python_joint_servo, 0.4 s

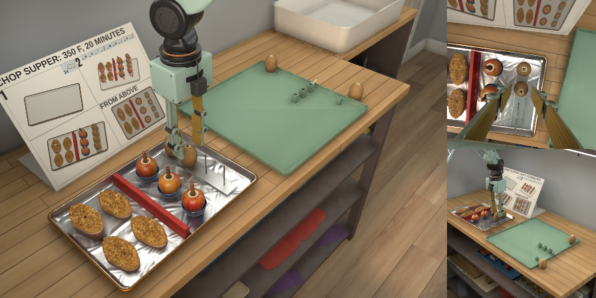R joints -22 47 89 0 43 19, 832 324 82, 1 0 -100, 5 -100 0, 58. Torso joints 158. Camera 211 810 728, 54 -53 -65, -71 -71 -1
arm.servo_j([-0.384, 0.826, 1.562, -0.003, 0.747, 0.332])
arm.gripper.move(0.058)
torso.move(0.158)

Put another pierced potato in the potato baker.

arm.servo_j([-0.305, 0.777, 1.546, -0.001, 0.816, 0.255])
